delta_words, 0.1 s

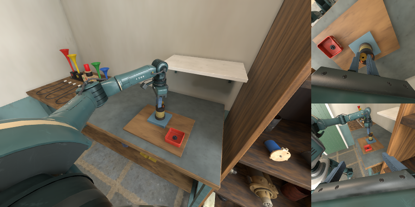R 385 180 82, -67 43 60, 64 -7 76, 110. L 17 386 525, 0 100 0, -26 0 97, 20. Base. Head 34 36. Camera 536, 0 59 81, 100 0 0

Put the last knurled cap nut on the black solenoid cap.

R right 0 L down 3 tipaway 0 close 20
